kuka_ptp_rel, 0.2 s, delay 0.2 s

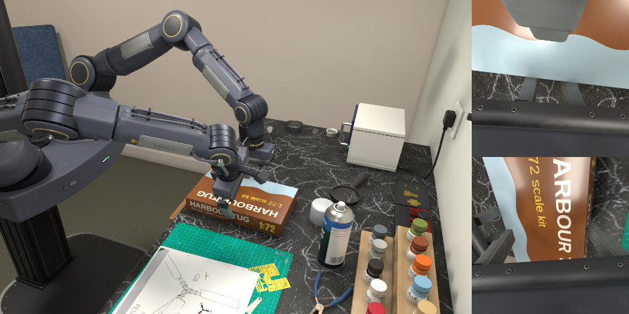R joints 1 68 28 58 -23 56 24, 625 16 63, 2 46 -89, -4 -89 -46, 110. L joints -2 62 8 64 -35 56 -67, 630 143 23, 9 2 -100, -100 4 -8, 32. Torso joints 459. Camera 885 -708 637, -30 80 -52, 93 36 2

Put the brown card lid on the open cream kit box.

R: PTP_REL {A1 0.63, A2 -0.89, A3 0.12, A4 0.63, A5 0.18, A6 0.33, A7 -0.36}
L: PTP_REL {A1 0.28, A2 -0.76, A3 0.10, A4 0.36, A5 0.10, A6 0.29, A7 -0.37}
